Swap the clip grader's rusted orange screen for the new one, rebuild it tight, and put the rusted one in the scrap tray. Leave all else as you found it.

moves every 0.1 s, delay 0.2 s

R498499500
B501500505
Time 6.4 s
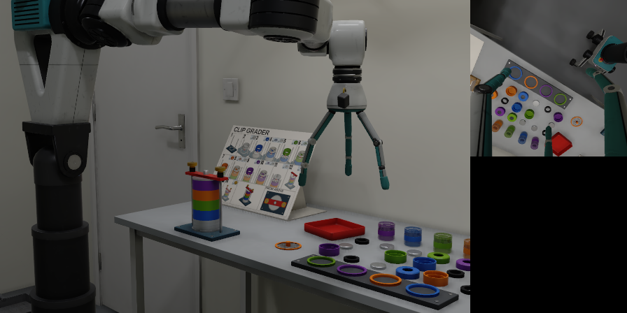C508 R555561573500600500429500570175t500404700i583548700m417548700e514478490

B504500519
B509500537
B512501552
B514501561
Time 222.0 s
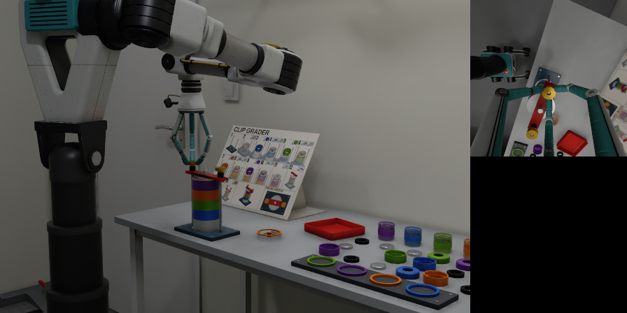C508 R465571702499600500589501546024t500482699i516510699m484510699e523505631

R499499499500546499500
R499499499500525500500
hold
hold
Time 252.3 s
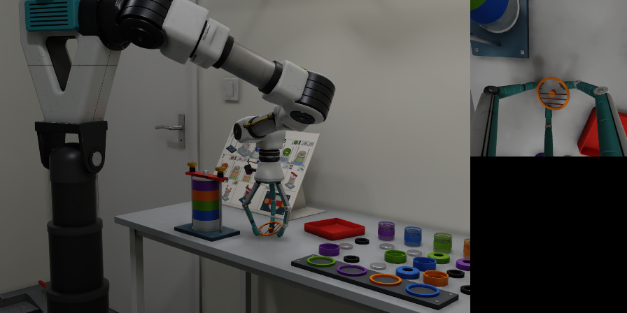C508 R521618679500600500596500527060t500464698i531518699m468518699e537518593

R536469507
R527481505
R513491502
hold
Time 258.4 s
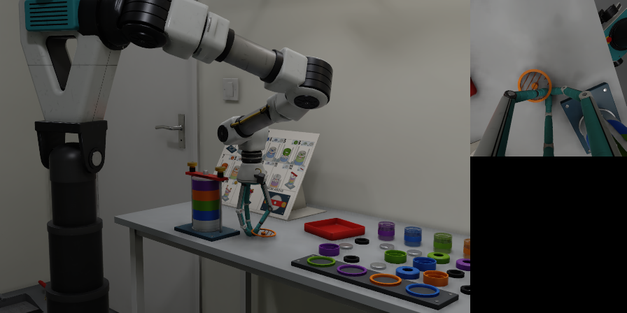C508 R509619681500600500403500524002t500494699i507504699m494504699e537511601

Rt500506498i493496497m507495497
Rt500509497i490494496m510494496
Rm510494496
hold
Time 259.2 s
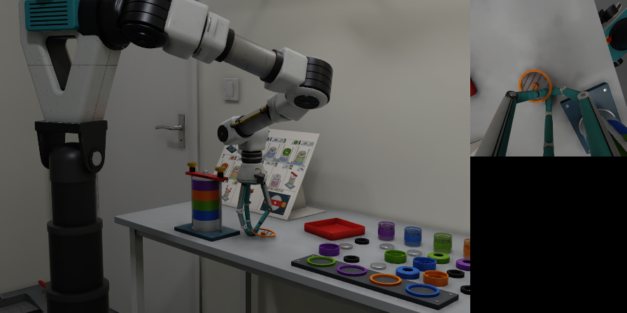C508 R509619681500600500403500524000t500496700i505503700m495503700e537511601

R510469496
R518465495
R525463494
R533466496
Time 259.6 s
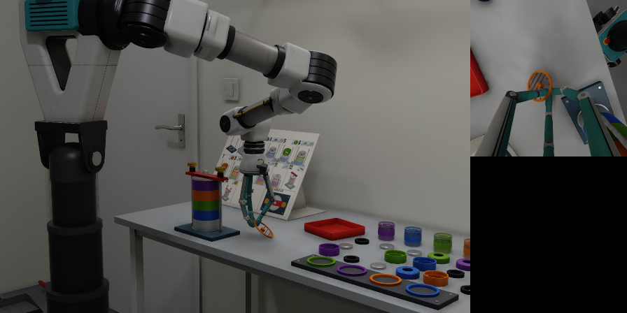C508 R511611680500600500403500524000t500496700i505503700m495503700e539507599

R539471498
R548478501e507483491
R556483505e505485495
R561487507e503488499
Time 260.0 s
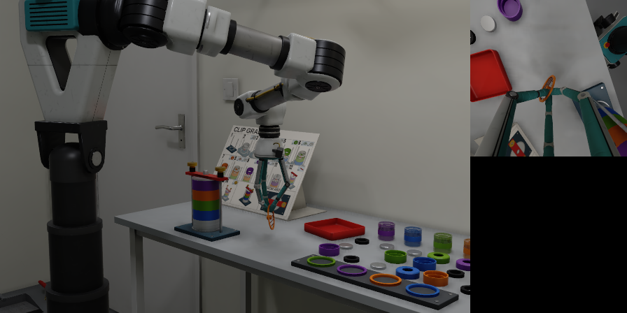C508 R523600679500600500403500524000t500496699i505503700m495503700e543501594

R563490508e501492503
R562492507500500499500
R560494507
R558497506
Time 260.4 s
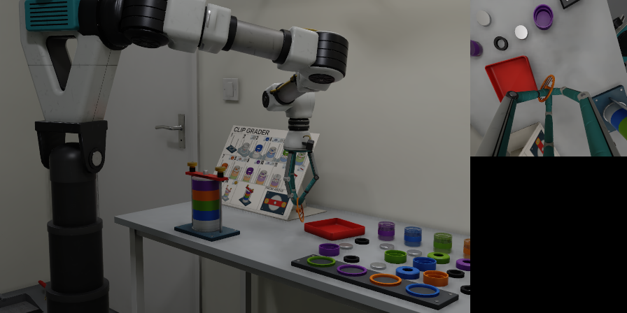C508 R544596681499600500403499524000t500496699i505503700m495503700e544496593

R556499507
R553500506
R548500506
R537500504
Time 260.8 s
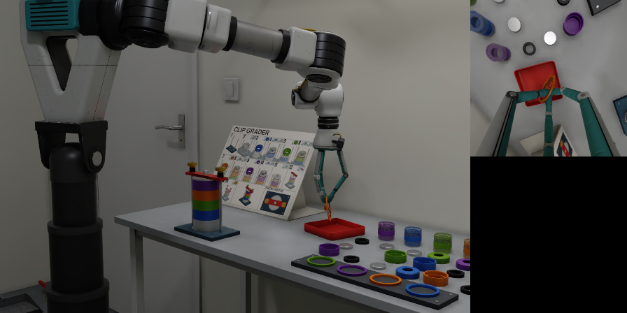C508 R565596684499600500403500524000t500496699i505503700m495503700e543496597

R526500503
R514499501
hold
hold
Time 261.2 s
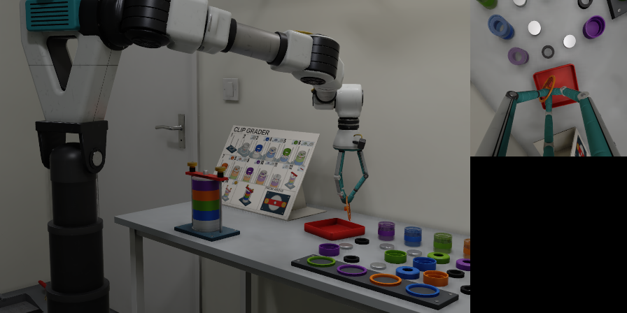C508 R578597685499600500403500524000t500496699i505503700m495503700e541497604

hold
hold
hold
hold
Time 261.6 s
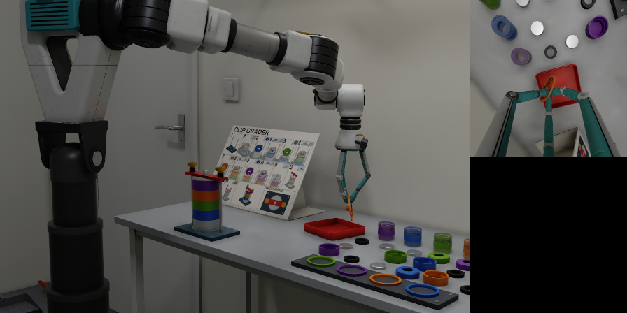C508 R579597685500600500403500524000t500496699i505503700m495503700e540498605

R498504499
R496510499
R495519499
R493523500e494511511
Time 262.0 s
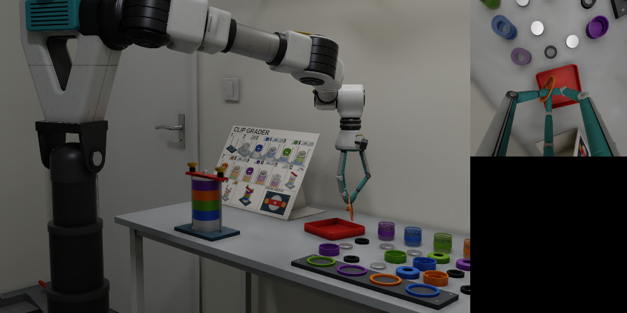C508 R579597685500600500403500524000t500496699i505503700m495503700e540498605

R489522501
R486517502
R483512502
R481510503
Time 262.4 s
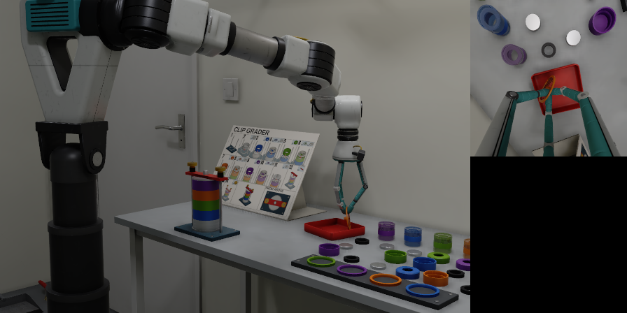C508 R577605686500600500403500524000t500496699i505503700m495503700e539501606

R480510503i491494496
R480511504
R481512503
R483513503
